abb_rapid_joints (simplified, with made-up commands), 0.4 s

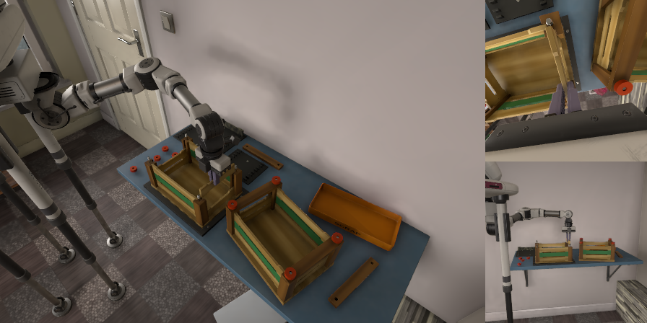R joints -2 104 95 80 75 87 -106, 706 -364 169, 0 0 -100, 49 -87 0, 7. Torso joints 621. Base. Camera 581 -984 873, 24 67 -70, 94 -33 1
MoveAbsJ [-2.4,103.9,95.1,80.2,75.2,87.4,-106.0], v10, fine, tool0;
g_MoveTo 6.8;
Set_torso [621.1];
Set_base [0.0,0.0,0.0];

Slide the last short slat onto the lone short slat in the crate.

MoveAbsJ [-2.5,103.2,95.8,80.5,75.9,86.5,-106.2], v30, fine, tool0;
g_MoveTo 0.0;
